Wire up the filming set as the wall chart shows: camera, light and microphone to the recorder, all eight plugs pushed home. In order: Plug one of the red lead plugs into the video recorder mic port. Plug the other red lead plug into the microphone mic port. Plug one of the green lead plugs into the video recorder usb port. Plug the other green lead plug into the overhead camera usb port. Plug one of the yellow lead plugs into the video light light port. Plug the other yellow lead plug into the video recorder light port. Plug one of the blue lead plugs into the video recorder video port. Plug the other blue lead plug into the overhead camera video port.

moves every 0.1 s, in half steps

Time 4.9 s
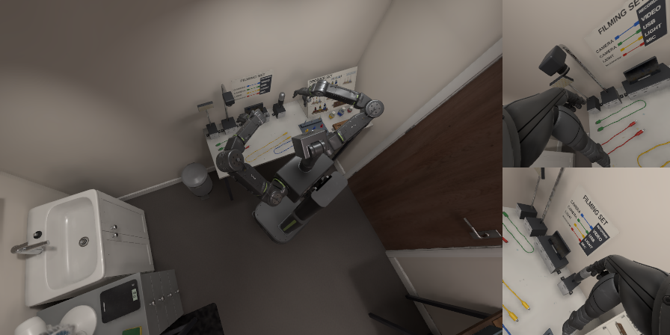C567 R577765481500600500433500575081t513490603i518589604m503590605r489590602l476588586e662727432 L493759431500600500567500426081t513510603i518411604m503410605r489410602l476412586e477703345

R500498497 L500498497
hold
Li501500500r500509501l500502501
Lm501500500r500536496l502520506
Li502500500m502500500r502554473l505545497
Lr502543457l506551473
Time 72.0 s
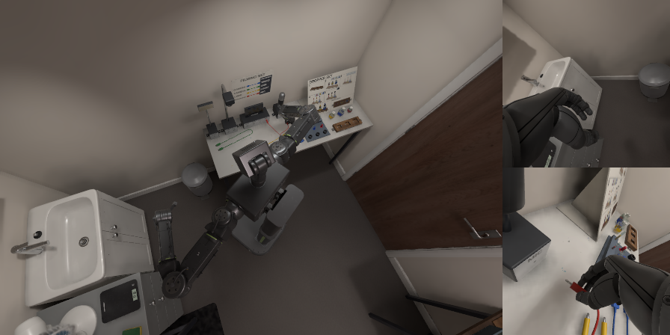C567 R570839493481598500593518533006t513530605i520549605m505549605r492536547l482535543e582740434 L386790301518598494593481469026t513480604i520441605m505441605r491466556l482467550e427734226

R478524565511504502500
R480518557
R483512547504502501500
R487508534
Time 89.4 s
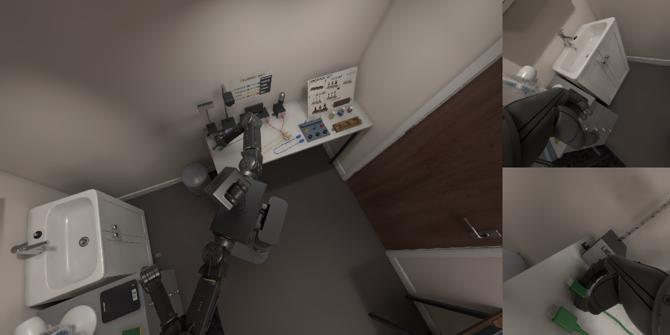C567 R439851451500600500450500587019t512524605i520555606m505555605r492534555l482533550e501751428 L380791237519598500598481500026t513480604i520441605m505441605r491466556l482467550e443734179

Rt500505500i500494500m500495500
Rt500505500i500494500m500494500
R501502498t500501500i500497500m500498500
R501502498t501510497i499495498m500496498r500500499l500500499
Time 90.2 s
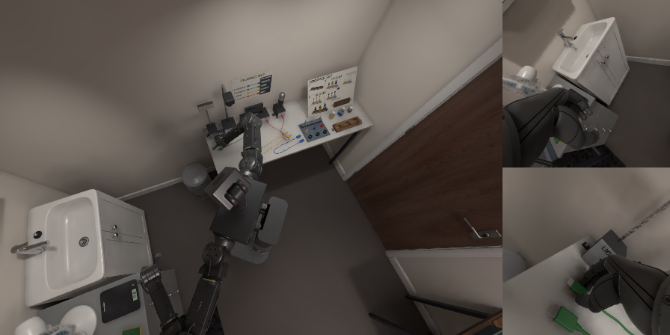C567 R439851451500600500450500587012t512527604i519551605m505551605r492534553l483533548e501751428 L380791237519598500598481500026t513480604i520441605m505441605r491466556l482467550e443734179

Rr500500498
Rr500500498l500500498
hold
Rr500500498l500500498
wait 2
R502498501r500501498l500501499
R502494501
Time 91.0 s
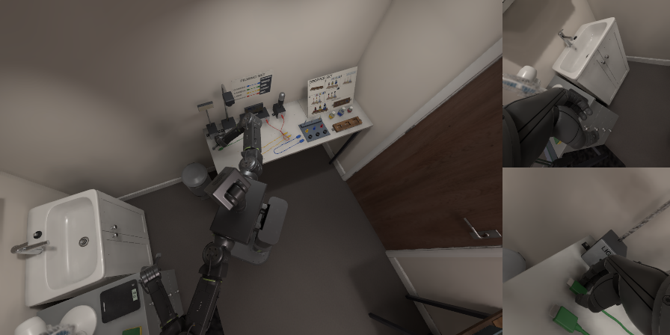C567 R439851451500600500450500587012t512527604i519551605m504551605r492534549l482533544e501751428 L380791237519598500598481500026t513480604i520441605m505441605r491466556l482467550e443734179

R500488500
R501478498
R501468498
R503454500t502522491m500490496r500501499l500501499
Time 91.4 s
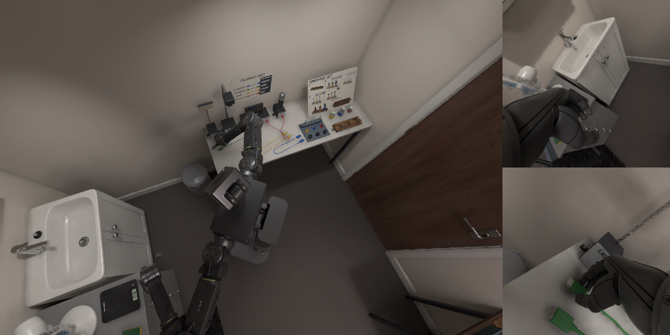C567 R439847451500600500451500587012t512527604i519551605m504551605r492535548l482534544e502749428 L380791237520598500598480500026t513480604i520441605m505441605r491466556l482467550e443734179

R503440500
R503430497
R518430494500510500500
R547438485500526500500
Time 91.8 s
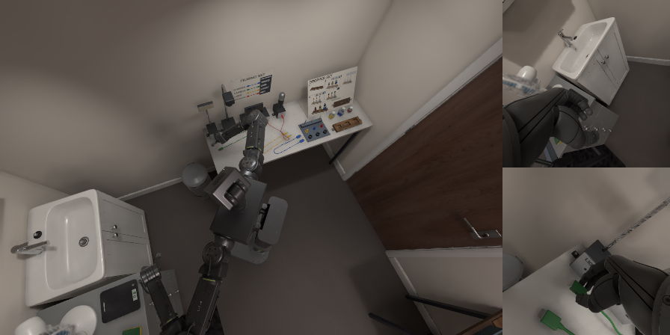C567 R440837450500600500453500588012t512527604i519551605m505552605r492535547l482535543e508745428 L380791237520598500598480500026t513480604i520441605m505441605r491466556l482467550e443734179

R578450477499544502500
R604460471499560502500
R618466467500568500500
R625468465500574500500
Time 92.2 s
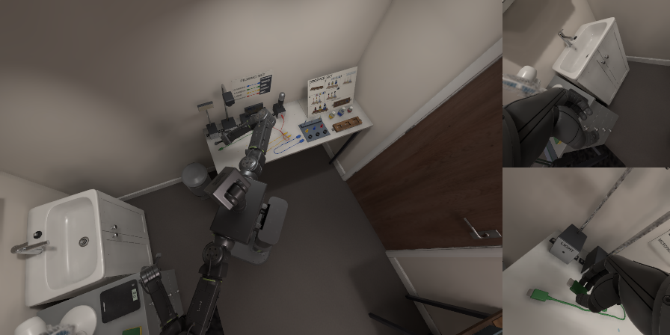C567 R456830446499600500483500599012t512527604i519551605m505552605r492535547l482535543e519741427 L380791237520598500598480500026t513480604i520441605m505441605r491466556l482467550e443734179

R628470468500576500500
R629474474498576499500e566482475 Le498500499
R625484487498576499500e559486474
R620498508498576499500e547490477
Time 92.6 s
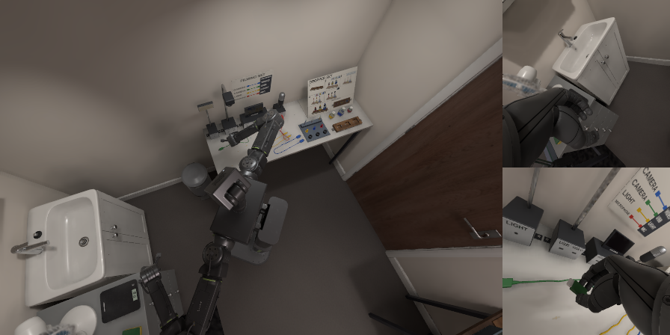C567 R476826443499600500525500597012t512527604i519551605m505552605r492535547l482535543e530737423 L380791237520598500598480500026t513480604i520441605m505441605r491466556l482467550e443734179

R615510529500576497500e533494483
R612520544500576497500
R609524552501576498500
R603524552500572500500
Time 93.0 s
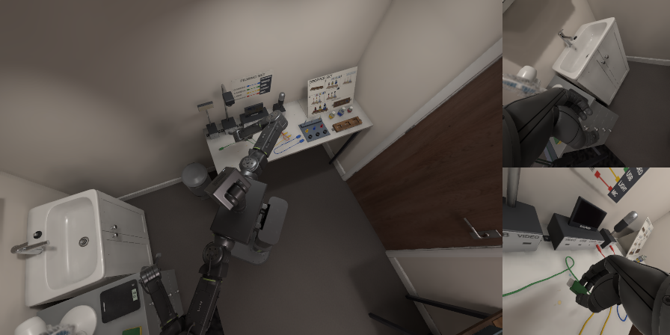C567 R493829450499600500562500578012t512527604i519551605m505552605r492535547l482535543e535737421 L380791237520598500598480500026t513480604i520441605m505441605r491466556l482467550e443734179

R594522550500568500500
R587520546501562498500
R578518541501556498500
R569516536501548498500
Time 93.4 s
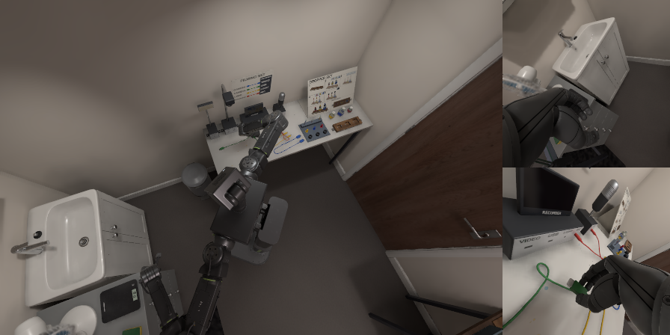C567 R506832457499600500583501556011t512527604i519551605m505552605r492535547l482535543e535737420 L380790237519598500598481500026t513480604i520441605m505441605r491466556l482467550e443734179

R559514533500542500500
R552512529500536500500
R538508520500526500500
R525504511501516498500
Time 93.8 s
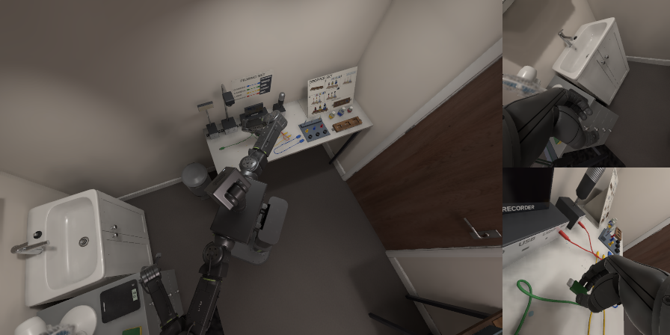C567 R514835462499600500593501537011t512527604i519551605m505552605r492535547l482535543e534737421 L380790237519598500598481500026t513480604i520441605m505441605r491466556l482467550e443734179

hold
hold
hold
hold
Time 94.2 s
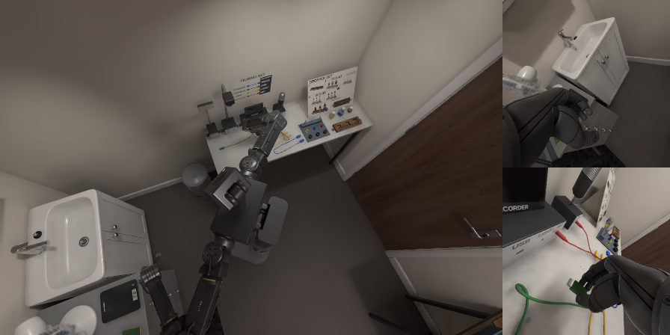C567 R515835463500600500594500534011t512527604i519551605m505552605r492535547l482535543e534737421 L380790237519598500598481500026t513480604i520441605m505441605r491466556l482467550e443734179

hold
hold
hold
hold
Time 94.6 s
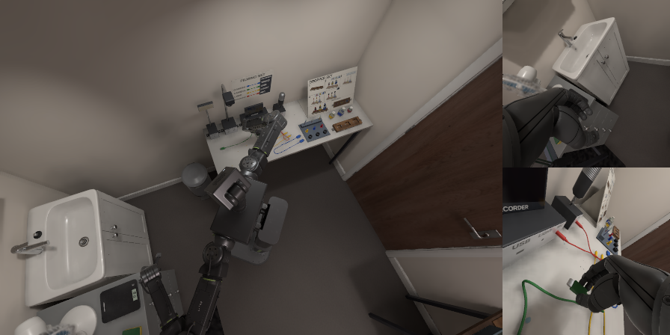C567 R515835463500600500594500534011t512527604i519551605m505552605r492535547l482535543e534737421 L380790237519598500598481500026t513480604i520441605m505441605r491466556l482467550e443734179

hold
hold
hold
hold
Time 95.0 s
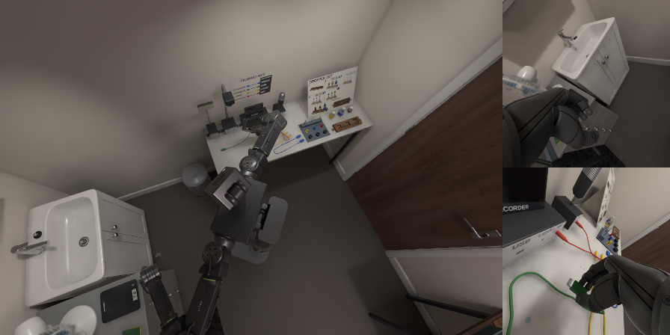C567 R515835463500600500594500534011t512527604i519551605m505552605r492535547l482535543e534737421 L380790237519598500598481500026t513480604i520441605m505441605r491466556l482467550e443734179

hold
R494508522t503523491i498488496m500488495r499501500
R486520546501502498500t503524490i498487495m500488494
R481528568
R477532578503502497500
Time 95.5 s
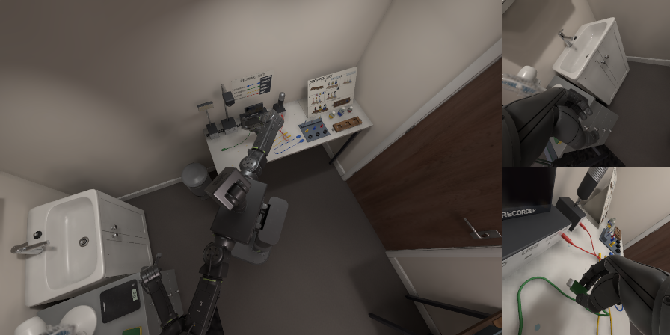C567 R514837468500600500594499533011t512527604i519551605m506551605r491536547l482535543e528739424 L380790237519598500598481500026t513480604i520441605m505441605r491466556l482467550e443734179

R476528577
R477522570
R481514558
R483510547
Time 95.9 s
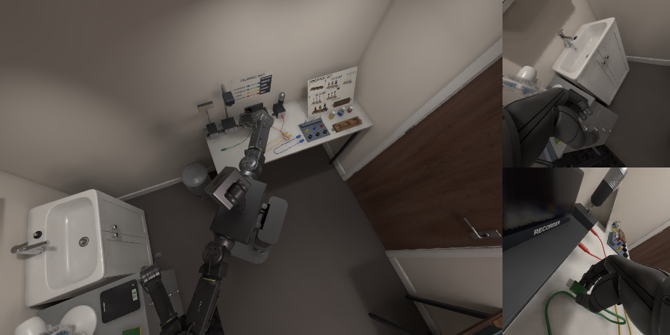C567 R510842480501600501594498533011t512527604i519551605m506551605r491536547l482535543e516744427 L380791237519598500598481500026t513480604i520441605m505441605r491466556l482467550e443734179

R489504531
R495502515
hold
hold
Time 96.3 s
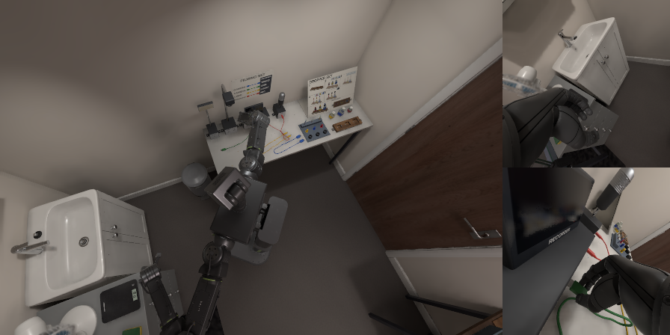C567 R509843484501600501594498533011t512527604i519551605m506551605r491536547l482535543e512747428 L380791237519598500598481500026t513480604i520441605m505441605r491466556l482467550e443734179

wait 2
R500498500503502500500
R500498503504504501500
R499498504
R499498504503504500500
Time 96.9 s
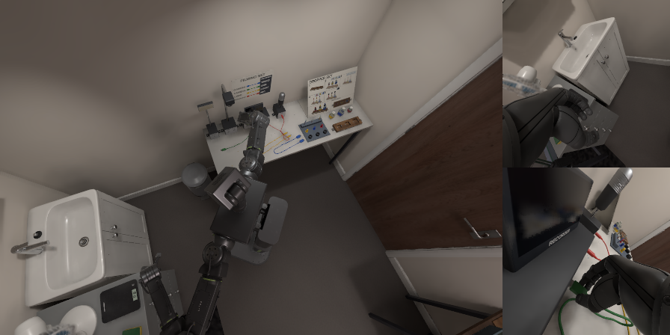C567 R508843485501600503595498532011t512527604i519551605m506551605r491536547l482535543e511747428 L380791237519598500598481500026t513480604i520441605m505441605r491466556l482467550e443734179

R499498504
R499498504
R499498504503502500500
R499500504504502501500
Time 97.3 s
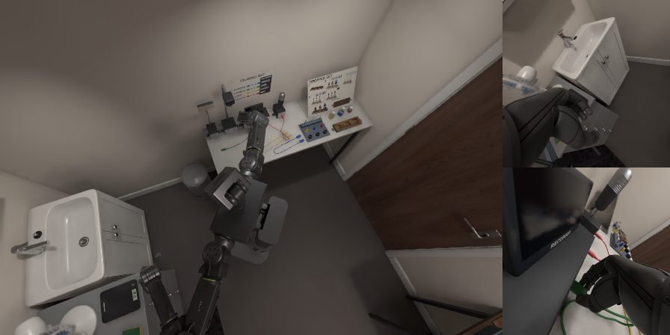C567 R508842485502600504595497530011t512527604i519551605m506551605r491536547l482535543e510747428 L380791237519598500598481500026t513480604i520441605m505441605r491466556l482467550e443734179

R498500506
R498500506503502503500
R498500509503504503500
R498500509
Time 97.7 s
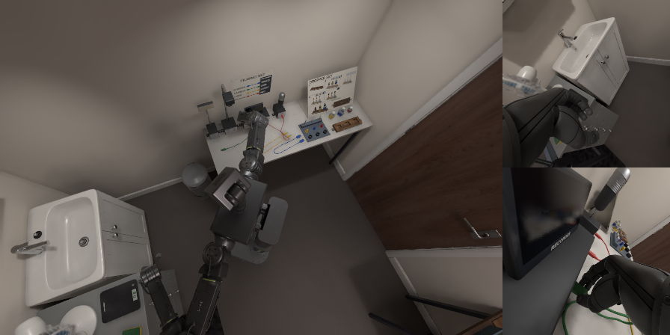C567 R508843486501600505596498529011t511527604i519551605m506552605r491536547l482535543e510748428 L380791237519598500598481500026t513480604i520441605m505441605r491466556l482467550e443734179

R496500507504502501500t506524490i499488496
R498500506
hold
hold
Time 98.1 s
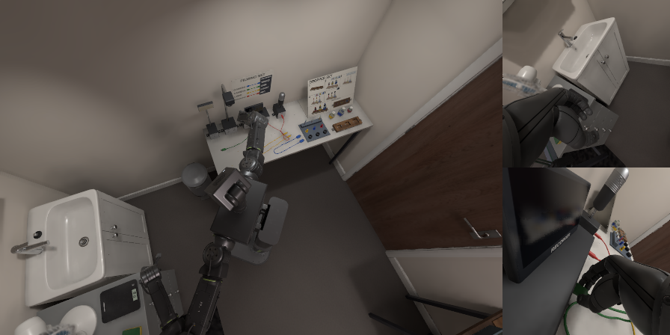C567 R508843486501600507596497528011t510528604i520551605m506552605r491536547l482535543e509748428 L380791237519598500598481500026t513480604i520441605m505441605r491466556l482467550e443734179

hold
R498500506502500501500t508528488i498486495m499485493
R496500507503500503500t508529487
R495500509t509529486i498486494
R494502510503498503500m498484492
R492502512506498502500
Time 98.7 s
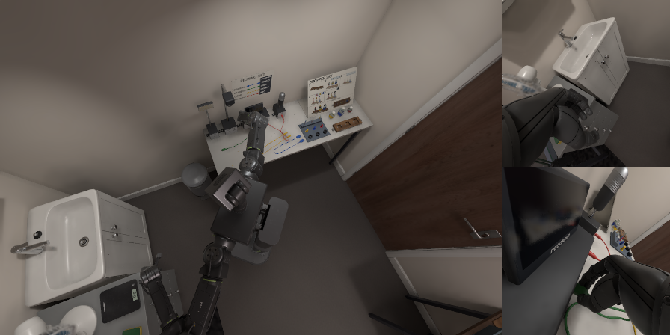C567 R508842487500600508596498528011t510528604i520550605m507552605r491536547l482535543e509748428 L380791237519598500598481500026t513480604i520441605m505441605r491466556l482467550e443734179

R494502513506500502500
R493502515
R491502513505502504500
R492502512505502504500t511529486m496483491
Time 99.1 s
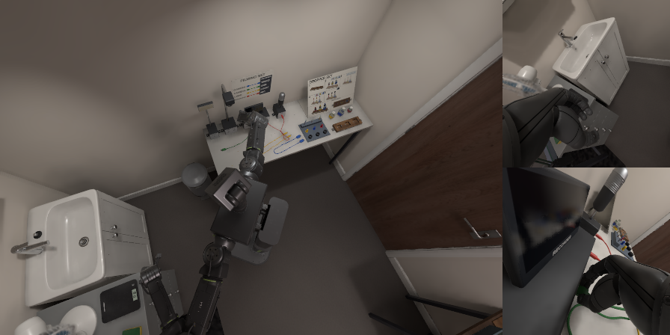C567 R507843488499599510596498527010t510528604i520550605m508552605r491536547l482535543e509748428 L380791237519598500598481500026t513480604i520441605m505441605r491466556l482467550e443734179

R492502512506502502500
hold
Rt506529486m495486494
R494502513502500501500
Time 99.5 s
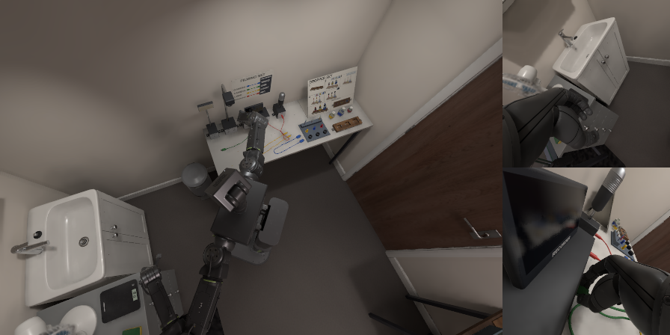C567 R507842488499599512597498526011t510528604i520550605m508552605r491536547l482535543e509748428 L381791236519598500598481500026t513480604i520441605m505441605r491466556l482467550e443734179

hold
hold
Rt510528487i498485494m501484492
hold
hold
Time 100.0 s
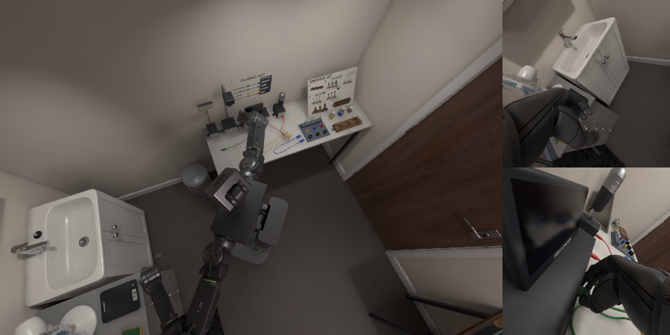C567 R507842488498599513597498526010t507528604i521550605m505552605r491536547l482535543e509748428 L380791237519598500598481500026t513480604i520441605m505441605r491466556l482467550e443734179

hold
R497502503496496499500t506515495i498492497m500492497
R500502500491492498500t499500500i499500500m499500500
R501502498t500499500i500501500m500501500
Rt500499500i500501500m500502500
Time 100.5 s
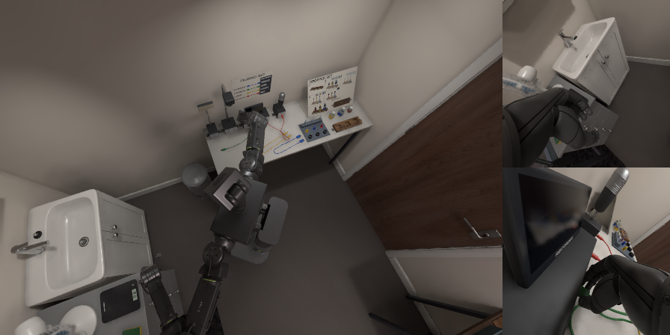C567 R507843488499600509596498528014t506526604i520552605m504553605r491536547l482535543e509748428 L380791237519598500598481500026t513480604i520441605m505441605r491466556l482467550e443734179

R501500498t500499500i500502500m500502500
Rt500498500i500502500m500502500
R502492494t503491500i500508500m500508500r500498502l500500502
R504484493t504492501m501506500r500498503l500499503
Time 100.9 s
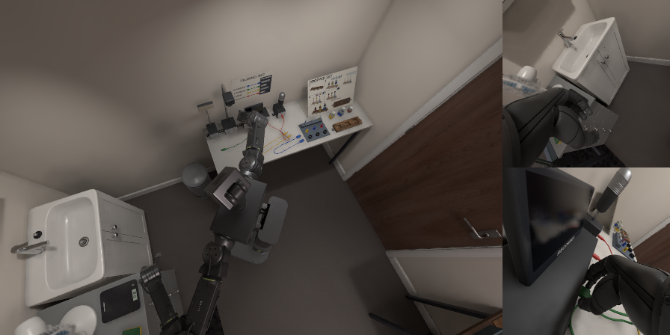C567 R507843488499600509596498529018t506525604i520554605m504556605r491536547l482535543e509748428 L380791237520598500598480500026t513480604i520441605m505441605r491466556l482467550e443734179

R504474490t505494501r500499505l501497504
R505464488l501499504
R506454484t502500500r500500502l500500503
R507446477r500500502l500500502
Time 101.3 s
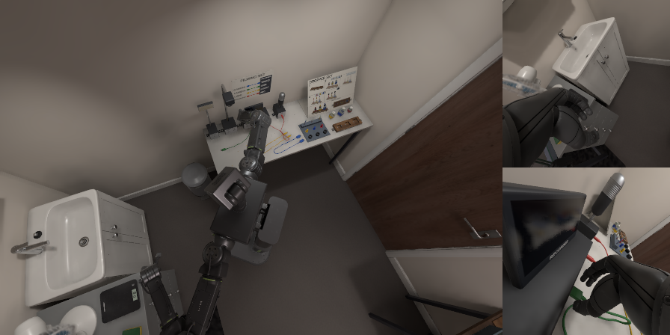C567 R507839487499600509596498529031t511517605i520561606m505561605r491534552l482533548e515744428 L380790237519598500598481500026t513480604i520441605m505441605r491466556l482467550e443734179

R510438467t501500500
R511438459500498500500t501500500r500500502
R498456459500488500500l501500501
R477478462498476499500
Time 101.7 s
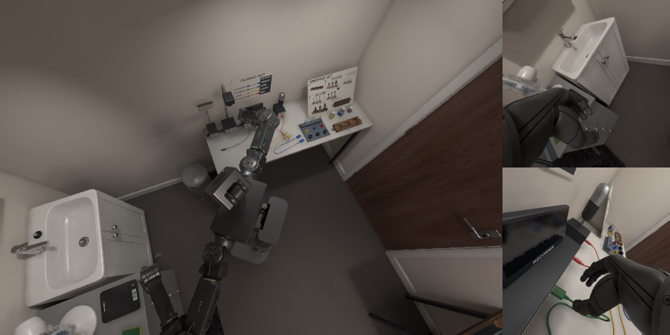C567 R509829482499600509595498530031t512517605i520561606m505561605r491534554l482533549e526740425 L380791237519598500598481500026t513480604i520441605m505441605r491466556l482467550e443734179

R457496461498462499500r500500501l500500501
R442506457497452497500
R430510453497442497500
R422512446497434497500
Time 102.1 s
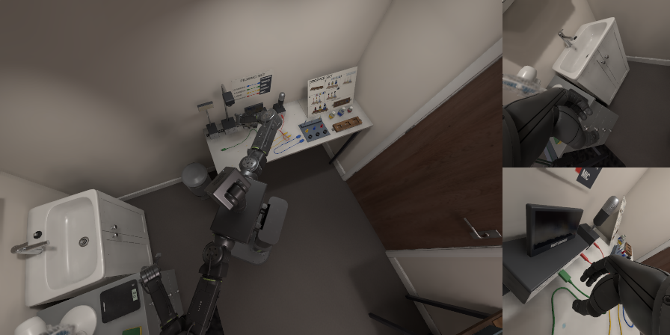C567 R500829475499600508585497553031t512517605i520561606m505561605r491534555l482533550e528739424 L380791237520598500598480500026t513480604i520441605m505441605r491466556l482467550e443734179

R416512441497428497500
R414512441497426497500
R412512440497426497500
R412512440496426499500
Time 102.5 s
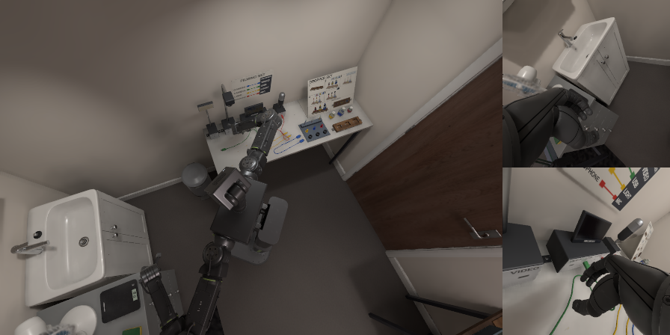C567 R488831467498600506561496579031t512517605i520561606m505561605r491534555l482533550e527739424 L380791237519598500598481500026t513480604i520441605m505441605r491466556l482467550e443734179

R412512440496426499500
R412512440496426499500
R416514441498428499500
R421512445498432499500
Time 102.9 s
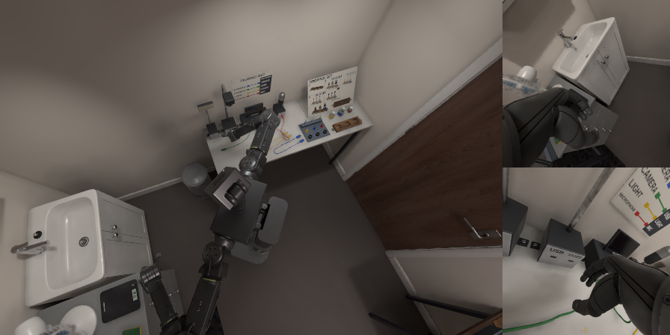C567 R472833456498600503519497598031t512517605i520561606m505561605r491534555l482533550e525740425 L380791237519598500598481500026t513480604i520441605m505441605r491466556l482467550e443734179

R427512450498438499500
R434510454497444497500
R440508459498450499500
R448506463497454500500
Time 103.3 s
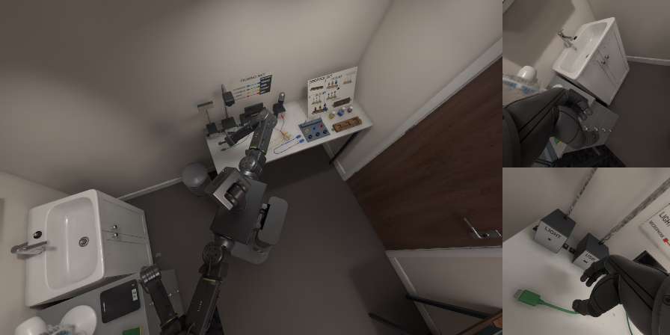C567 R461835448499600502486498599031t512517605i520561606m505561605r491534555l482533550e521741426 L380791237520598500598480500026t513480604i520441605m505441605r491466556l482467550e443734179

R455506469497462500500
R464504474497468500500
R476502482500480500500
R489500491500488500500
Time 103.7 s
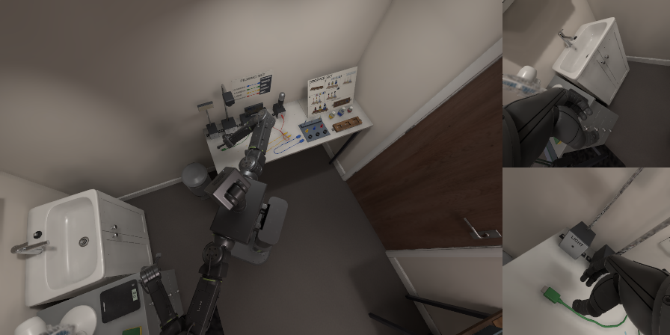C567 R454836444499600500468500595031t512517605i520561606m505561605r491534555l482533550e519742427 L380791237520598500598480500026t513480604i520441605m505441605r491466556l482467550e443734179

hold
R501500498
hold
hold
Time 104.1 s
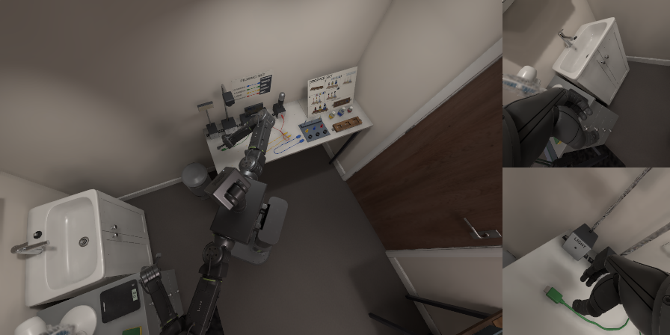C567 R453836443499600500466500594031t512517605i520561606m505561605r491534555l482533550e519742427 L380791237519598500598481500026t513480604i520441605m505441605r491466556l482467550e443734179

R494516492500502500500t500502500i500499500m500499500
R486532485500504500500t501509498i499495499m500496499r500500499l501500499
R482548481500506500500t500503500i500497500m500498500r500499500l501500500
R482552481500506500500t500506499i500497499m500497499
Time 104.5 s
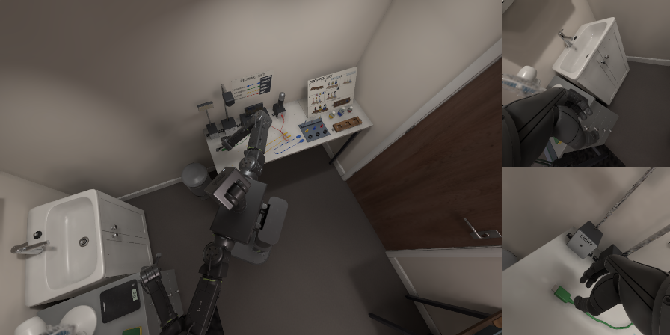C567 R452840441500600500467500594023t513523604i520558605m505559605r491534555l482533550e514745428 L380791237519598500598481500026t513480604i520441605m505441605r491466556l482467550e443734179

R488552487t501514496i499493498m500493498r500500498l500500498
R492546491t500502500i500499500m500499500r500501500l500501500
R498540496t501507498i499496499m500496499r500501499l500500499
R500530497t499491502i501503501m500503501r500500502l500500501
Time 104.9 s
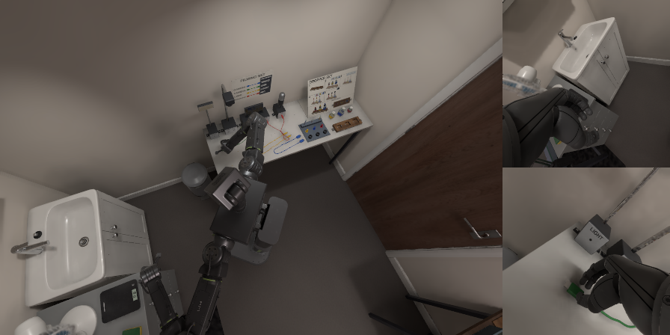C567 R450849440500600500469500595011t513530602i519553604m505554604r491534554l482533549e508749428 L380791237519598500598481500026t513480604i520441605m505441605r491466556l482467550e443734179

R501520498m500502501
Rt499491502
Rt500491502
Rt500496501
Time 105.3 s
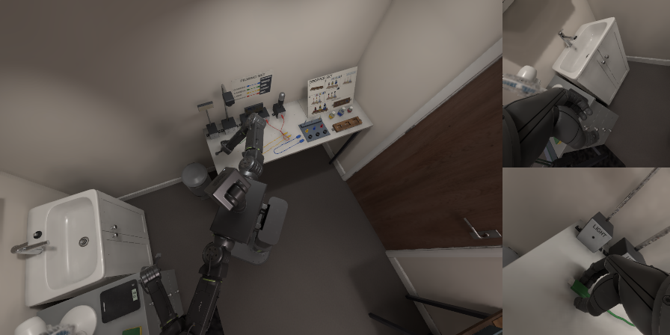C567 R450851440500600500469500595023t512521604i520556605m505557605r491534556l482533550e507751428 L380791237520598500598480500026t513480604i520441605m505441605r491466556l482467550e443734179

Rt500499500
hold
Rt500505500i500496500m500495500
R504500498t500504500
Rt500504500i500496500m500495500
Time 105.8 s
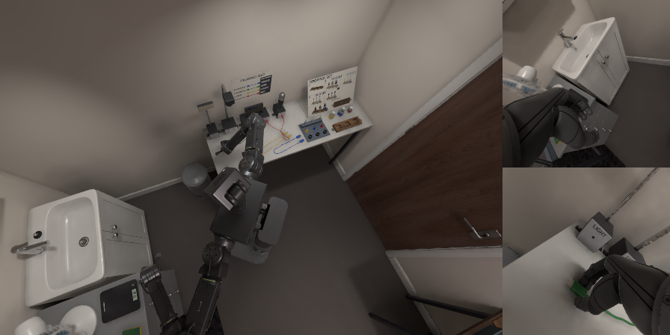C567 R450851440500600500469500595017t512523604i520553605m505553605r491534556l482533550e507751428 L380791237519598500598481500026t513480604i520441605m505441605r491466556l482467550e443734179

Rt500505500i500496500m500495500
Ri500496500m500495500
Rt500500499i500496500m500500499
Rt500506499i499499500m500498499
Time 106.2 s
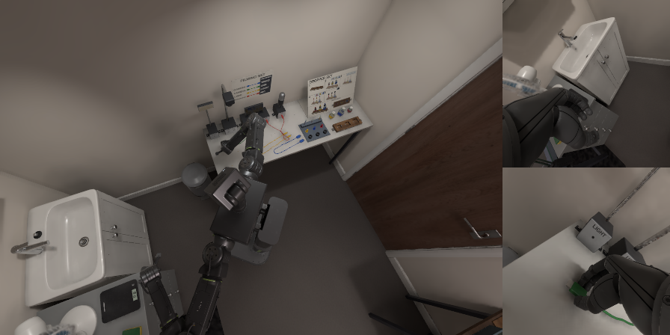C567 R450851440500600500469500595015t513523605i521550605m505551605r491534556l482533550e507751428 L380791237520598500598480500026t513480604i520441605m505441605r491466556l482467550e443734179

Rt501514496i498495498m500494497r500500498l500500498
R503500500t502523493i498492497m499490496l501500498
Rt502523491i498490496m499489495r500500497
R502498501t502523491l501500498
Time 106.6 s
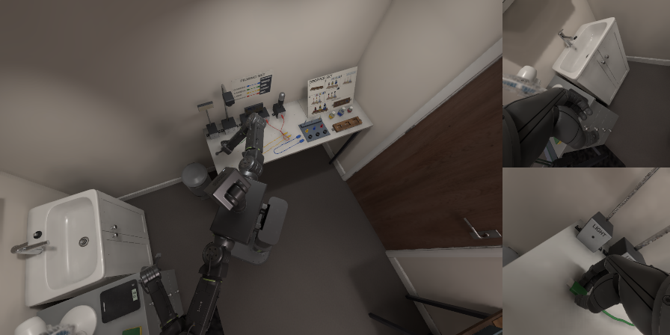C567 R450851440500600500469500595012t513526604i519550605m505550605r492534553l483533548e507751428 L380791237520598500598480500026t513480604i520441605m505441605r491466556l482467550e443734179

R502494501r500500498
R502486501t502522492i499489496r500500498l500500498
R503478500r500500498l500500498
R503466500
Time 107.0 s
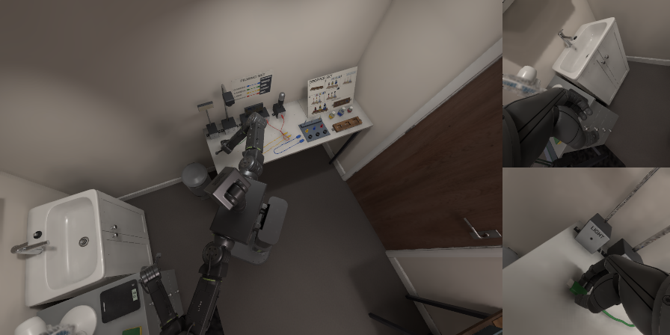C567 R450849440500600500469500595012t513526604i520550605m505550605r492534551l482533546e508750428 L380791237520598500598480500026t513480604i520441605m505441605r491466556l482467550e443734179

R501456498r500500498l500501498
R501444498
R501436498
R507428501r500501498l500501499
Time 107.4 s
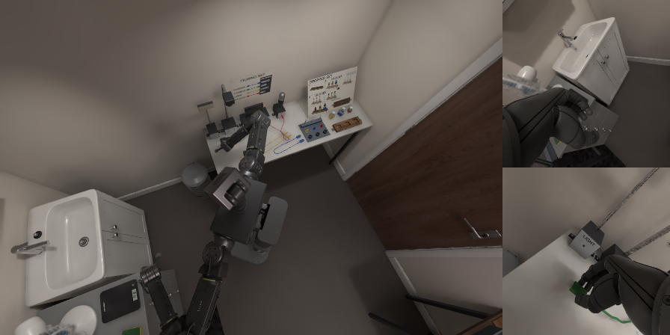C567 R450841440500600500469500595012t513526604i520550605m505550605r492534549l482534544e513746428 L380791237520598500598480500026t513480604i520441605m505441605r491466556l482467550e443734179

R515418505
R539424513
R574444524
R602466535
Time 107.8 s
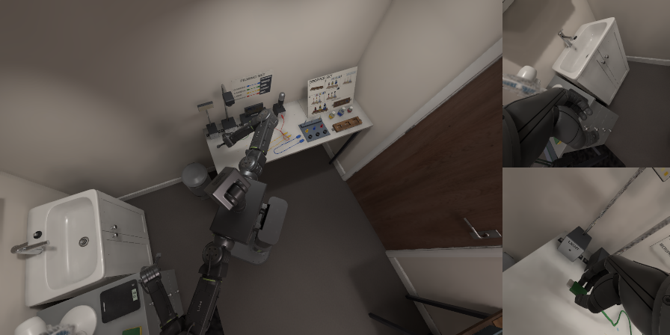C567 R457829442500600500469500595012t513526604i520550605m505550605r492535548l482535543e523740426 L380791237520598500598480500026t513480604i520441605m505441605r491466556l482467550e443734179

R613482540e594460462
R612488539
R605492535
R596494533
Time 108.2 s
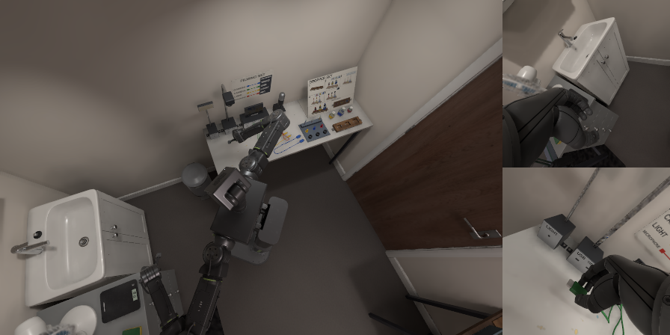C567 R474827449499600500469500595012t513526604i520550605m505550605r492535548l482535543e537733420 L380790237519598500598481500026t513480604i520441605m505441605r491466556l482467550e443734179

R586494529
R576494526
R565494522
R548496515
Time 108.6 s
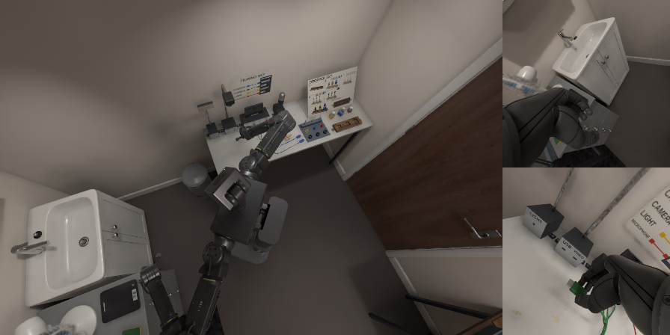C567 R485826453499600500469500595012t513526604i520550605m505550605r492535548l482535543e544729415 L380790237519598500598481500026t513480604i520441605m505441605r491466556l482467550e443734179

R529498509
hold
hold
hold
hold
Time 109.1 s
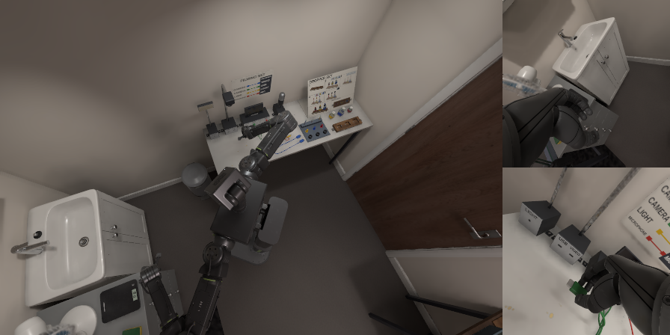C567 R489826454500600500469500595012t513526604i520550605m505550605r492535548l482535543e545728414 L380791237519598500598481500026t513480604i520441605m505441605r491466556l482467550e443734179

B502501499
B508505497
B516511495
B525517492
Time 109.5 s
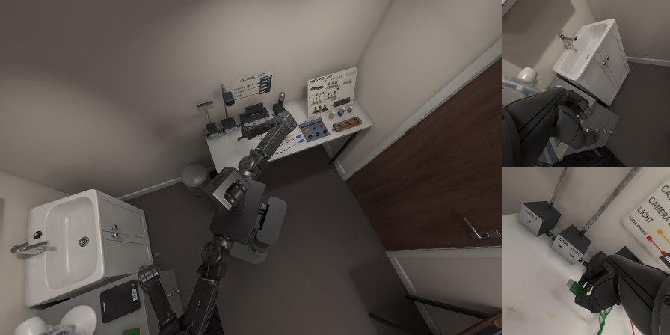C567 R487826454499600500470500595012t513526604i520550605m505550605r492535548l482535543e542728412 L377790238519598500598481499026t513480604i520441605m505441605r491466556l482467550e438734179

B533522489
B540526487
B546530485
B551532483
